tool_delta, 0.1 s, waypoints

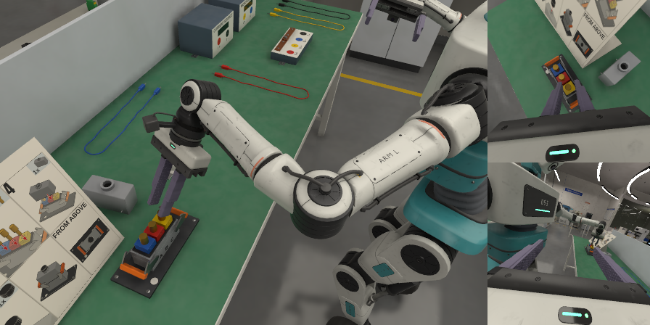R 439 445 985, -39 7 -92, -91 -14 38, 128. L -154 630 480, -35 88 -32, -67 0 74, 31. Base. Camera 753, 3 71 70, 100 -4 0

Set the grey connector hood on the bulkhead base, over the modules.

R500499499 L519534486490501520540 B500500500
